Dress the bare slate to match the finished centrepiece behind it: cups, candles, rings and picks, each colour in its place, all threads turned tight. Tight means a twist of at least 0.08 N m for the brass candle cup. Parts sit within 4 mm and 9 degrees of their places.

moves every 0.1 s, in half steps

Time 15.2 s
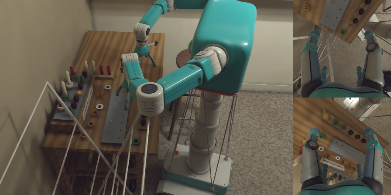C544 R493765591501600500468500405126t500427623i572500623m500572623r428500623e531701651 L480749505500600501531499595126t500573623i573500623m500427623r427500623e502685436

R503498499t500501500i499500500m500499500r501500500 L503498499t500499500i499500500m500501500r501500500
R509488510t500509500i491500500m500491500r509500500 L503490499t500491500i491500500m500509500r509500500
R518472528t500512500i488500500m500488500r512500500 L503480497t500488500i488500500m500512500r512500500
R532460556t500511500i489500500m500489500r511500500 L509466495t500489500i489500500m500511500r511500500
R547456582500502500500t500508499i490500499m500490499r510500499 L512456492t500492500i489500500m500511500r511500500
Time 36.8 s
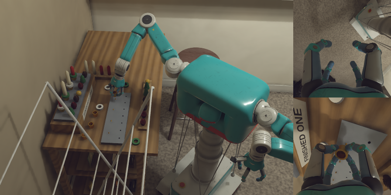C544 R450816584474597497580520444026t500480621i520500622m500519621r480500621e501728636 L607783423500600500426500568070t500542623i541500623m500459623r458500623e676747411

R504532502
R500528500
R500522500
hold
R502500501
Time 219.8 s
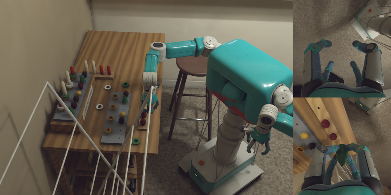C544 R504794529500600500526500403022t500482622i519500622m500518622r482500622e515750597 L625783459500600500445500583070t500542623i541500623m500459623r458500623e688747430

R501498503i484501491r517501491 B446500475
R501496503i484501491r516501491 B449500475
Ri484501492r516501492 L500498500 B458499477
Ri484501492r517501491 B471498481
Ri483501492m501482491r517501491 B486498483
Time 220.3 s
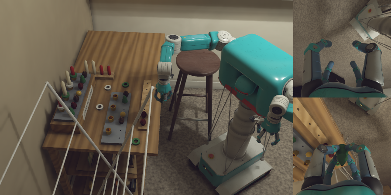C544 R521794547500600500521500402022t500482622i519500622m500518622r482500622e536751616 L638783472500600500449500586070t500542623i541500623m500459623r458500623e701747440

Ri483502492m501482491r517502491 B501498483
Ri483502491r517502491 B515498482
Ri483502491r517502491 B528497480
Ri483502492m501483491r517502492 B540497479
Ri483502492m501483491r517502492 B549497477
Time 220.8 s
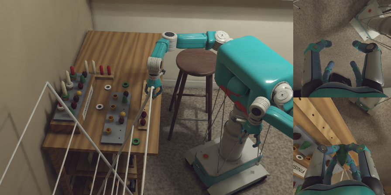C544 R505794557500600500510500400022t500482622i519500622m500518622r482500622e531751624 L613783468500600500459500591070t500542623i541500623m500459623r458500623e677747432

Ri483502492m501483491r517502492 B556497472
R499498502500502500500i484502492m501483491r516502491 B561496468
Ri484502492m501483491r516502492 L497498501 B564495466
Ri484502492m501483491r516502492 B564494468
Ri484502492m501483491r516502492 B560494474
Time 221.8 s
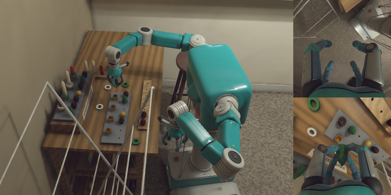C544 R453795581501600500479500402022t500482622i519500622m500518622r482500622e497751639 L530783465500600500487500599070t500542623i541500623m500459623r458500623e577747411

Ri484502492m501483491r516502492 B503489522
Ri484502492m501483491r516502492 B498489528
R503496499i484502492m501483491r516502492 B497491530
R498498499i484502492m501483491r516502492 L500498500 B497492540
R499498497500498500500i484502492m501483491r516502492 B498493552
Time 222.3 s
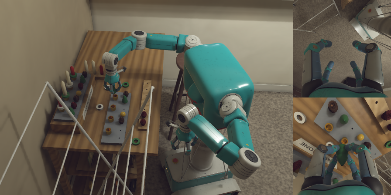C544 R451794564500600500492500400022t500482622i519500622m500518622r482500622e487751628 L543783459500600500474500597070t500542623i541500623m500459623r458500623e592747411

Ri484502492m501483491r516502492 B498495559
R500498500i484502492m501483491r516502492 L502498501 B498497566
Ri484502492m501483491r516502492 B499500569
Ri484503492m501483491r516503492 L503498499 B500502570
R501498498i484503492m501483491r516503492 B501504569
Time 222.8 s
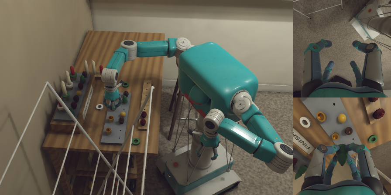C544 R453794530500600500518500402022t500482622i519500622m500518622r482500622e473751602 L569783451500600500451500587070t500542623i541500623m500459623r458500623e628747418

Ri484503492m501483491r516503492 B502507564
R500498500i484503492m501483491r516503492 B502509554
Ri484503492m501483491r516503492 B501511542
Ri484503492m501483491r516503492 L499496502 B501513528
Ri484503492m501483491r516503492 B501515514
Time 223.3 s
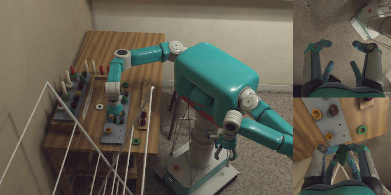C544 R459795508500600500534500406022t500482622i519500622m500518622r482500622e466751580 L585783450500600500438500578070t500542623i541500623m500459623r458500623e652747427

R500496504i484503492m501483491r516503492 L499498502
Ri484503492m501483491r516503492
Ri484503492m501483491r516503492
Ri484503492m501483491r516503492
Ri484503492m501483491r516503492
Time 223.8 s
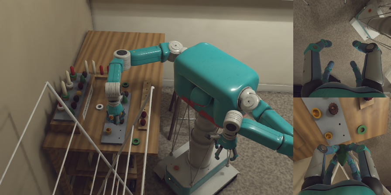C544 R458794509500600500534500406022t500482622i519500622m500518622r482500622e465751580 L585783450500600500438500578070t500542623i541500623m500459623r458500623e652747428

Ri484503492m501483491r516503492
Ri484503492m501483491r516503492
Ri484503492m501483491r516503492
Ri484503492m501483491r516503492
Ri484503492m501483491r516503492 B500500500
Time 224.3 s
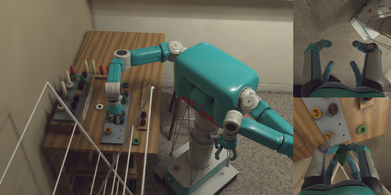C544 R458794509500600500534500406022t500482622i519500622m500518622r482500622e465751580 L585783450500600500438500578070t500542623i541500623m500459623r458500623e652747428

R502510501i484503492m501483491r516503492
R504530500i484503492m501483491r516503492
R503554497i484503492m501483491r516503492
R505574493i484503492m501483491r516503492
R506572496i484503492m501483491r516503492
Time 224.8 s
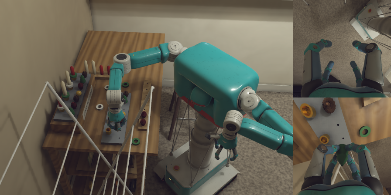C544 R459808508500600500534500406022t500482622i519500622m500518622r482500622e465757580 L585783450500600500438500578070t500542623i541500623m500459623r458500623e652747428

R505556498i484503491m501483491r516503492
R503532499i484503491m501483491r516503492
R502512501i484503492m501483491r516503492
Ri483503492m501482491r516503492
Ri483503491m501482490r516503491
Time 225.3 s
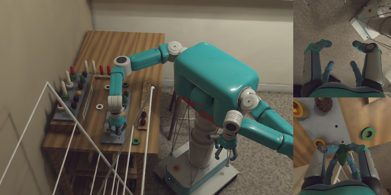C544 R460815507500600500534500406022t500482622i519500622m500518622r482500622e465762580 L585783450500600500437500578070t500542623i541500623m500459623r458500623e652747428

Ri483503491m501482490r516503491
Ri483503491m501482490r516503492
Ri483503491m501482490r516503492
R502500501i483503491m501482490r516503492
R503504499i483503491m501482490r516503492
R503508499i483503491m501482490r516503492
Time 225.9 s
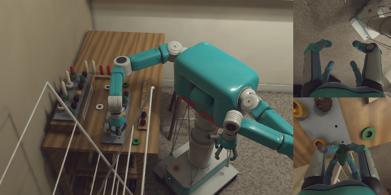C544 R460815507500600500534500406022t500482622i519500622m500518622r482500622e465762579 L585783450500600500437500578070t500542623i541500623m500459623r458500623e652747428

R502508501i483503491m501482490r516503492
R504506502i483503491m501482490r516503492
R504506502i483503491m501482490r516503492
R502506501i483503491m501482490r516503492
R502508501i483503491m501481490r516503492
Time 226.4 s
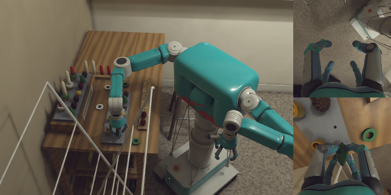C544 R460818507500600500534500406022t500482622i519500622m500518622r482500622e466763579 L585783450500600500438500578070t500542623i541500623m500459623r458500623e652747428

R502508501i483503491m501481490r516503492
R502506501i483503491m501481490r516503492
R502502501i483503491m501482490r516504492
R502502501i483503491m501482490r516504492
R502502501i483503491m501482490r516504492
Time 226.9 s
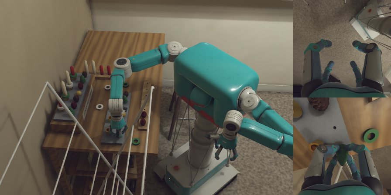C544 R460820507500600500534500406022t500482622i519500622m500518622r482500622e466765579 L585783450500600500438500578070t500542623i541500623m500459623r458500623e652747428

R500502500i483504491m501481490r516504492
R500504500i483504491m502481490r516504492
R502506501i483504491m502481490r516504492
R502506501i482504491m502481490r516504492
R502506501i482504491m502481490r516504492
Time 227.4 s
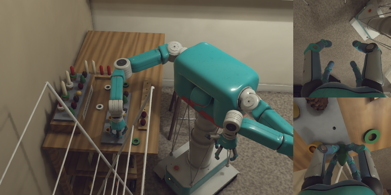C544 R460822507500600500534500406022t500482622i519500622m500518622r482500622e466766579 L585783450500600500438500578070t500542623i541500623m500459623r458500623e652747428

R502506501i482504491m502481490r516504492
R500506500i482504491m502481490r516504492
R500506500i482504491m502481490r516504492
Ri482504491m502481490r516504492
R502498501i482504491m502481490r516504492
Ri482504491m502481490r516504492
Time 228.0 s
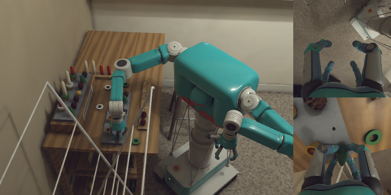C544 R461824507500600500534500406022t500482622i519500622m500518622r482500622e466767579 L585783450500600500438500578070t500542623i541500623m500459623r458500623e652747428

Ri482504491m502481490r516504492
Ri482504491m502481490r516504492
Ri482504491m502481490r516504492
Ri482504491m502481490r516504492
Rt500510495i485502493m501484492r514503494
Rt500504498i493501497m501493497r506501497
Rt500499500i501500500m500501500r499500500
Rt500498500i502500500m500502500r498500500
R500496500t500497500i503500500m500503500r497500500
Rt500496500i504500500m500504500r496500500
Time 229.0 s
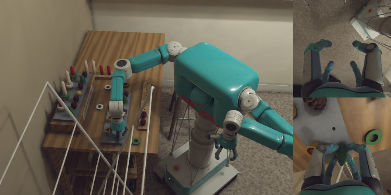C544 R460824507500600500534500406028t500479623i521500622m500520623r480500623e466767579 L585783450500600500438500578070t500542623i541500623m500459623r458500623e652747428

Rt500489500i511500500m500511500r489500500
Rt500490500m500511500r489500500
Ri508500501
Rm500505501
Rt500498501i502500501r497500501
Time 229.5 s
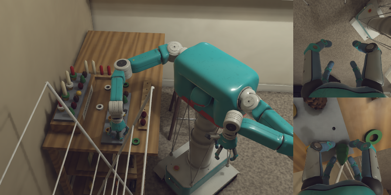C544 R460824507500600500534500406050t500468623i532500623m500532623r469500623e466767579 L585783450500600500438500578070t500542623i541500623m500459623r458500623e652747428

R501480503
R503458503t500499500i501500500m500501500
R513434510500496500500
R527418518500492500500
R546426534500486500500
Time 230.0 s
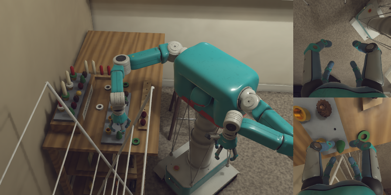C544 R463811509500600500537500407052t500467623i532500623m500533623r467500624e465761582 L585783450500600500437500578070t500542623i541500623m500459623r458500623e652747428

R570446550500480500500
R583474561500476500500
R587496565500474500500e489496545
R587514565502474501500
R583524561501476498500
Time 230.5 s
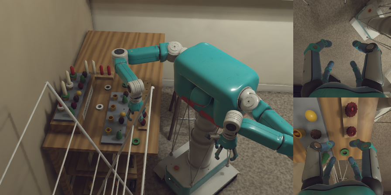C544 R486806526499600499558500419052t500467623i533500623m500533623r467500624e461758593 L585783450500600500438500578070t500542623i541500623m500459623r458500623e652747428

R563528545501482498500
R542526529501488498500
R522516514
R508504506500498500500
hold
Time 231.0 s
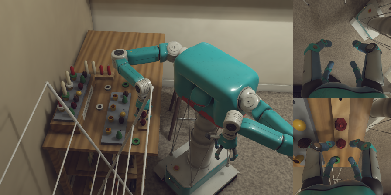C544 R494811532500600499564500423052t500467623i533500623m500533623r467500624e461762596 L585783450500600500437500578070t500542623i541500623m500459623r458500623e652747428

hold
R496514498
R495532498
R496542498
R500542500
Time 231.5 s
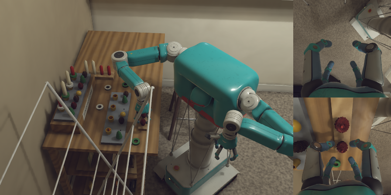C544 R493819532500600500564500423052t500467623i533500623m500533623r467500624e461765596 L585783450500600500438500578070t500542623i541500623m500459623r458500623e652747428

R502536501500500500500
R502526501
R500514500
R500502500
hold
hold
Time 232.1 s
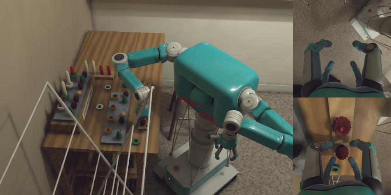C544 R493824532500600500564500423052t500467623i533500623m500533623r467500624e461769597 L585783450500600500437500578070t500542623i541500623m500459623r458500623e652747428

Rt500508500i492500500m500491500r509500500
Rt500511500i488500500m500488500r513500500
Rt500511500i488500500m500488500
Rt500504499i493500498m500492498r508500498
Rt500502500i497500499m500496499r503500499
